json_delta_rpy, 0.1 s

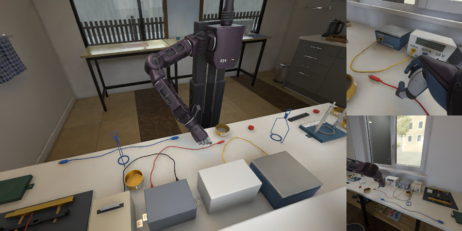R 445 -250 60, -6 52 -85, 99 11 -1, 13, tips 14 21 90, 14 58 91, 5 36 62, -8 34 55, -18 33 50. Base. Camera 948 -537 616, -79 18 -58, 25 97 -4

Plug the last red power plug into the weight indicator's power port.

{"base": {"forward": -1.2, "left": 16.6, "turn_left": 0.1}}
